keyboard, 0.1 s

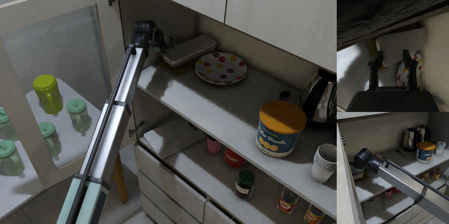R -17 840 1244, 37 75 55, 72 -61 34, 50. Base. Camera 2154, -1 70 71, 100 2 0

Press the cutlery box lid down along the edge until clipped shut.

> d6 r2 w4 i1 e3 j2
